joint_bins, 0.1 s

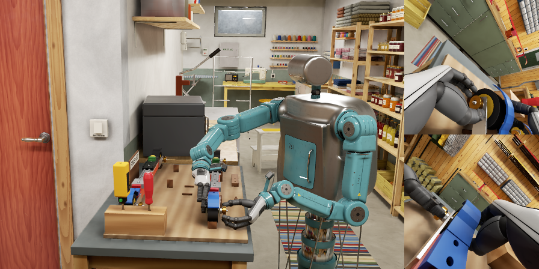R joints 87 -4 -93 42 114 -27 -34, 637 139 951, 16 30 -94, 45 82 34, 7, tips 16 32 124, 16 61 125, 7 45 63. L joints 9 8 -16 115 -20 -50 147, 572 181 943, 88 -48 0, -39 -72 57, 37, tips 15 -21 124, 24 -72 125, 6 -73 125. Torso joints 303. Base. Camera 1228 1351 1495, -42 -88 -21, -90 43 1

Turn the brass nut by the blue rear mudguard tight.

128 128 128 128 128 128 128 0 128 128 128 128 128 128 128 128 128 128 128 128 128 128 128 128 96 128 128 128 128 128 128 128 128 128 128 128 128 128
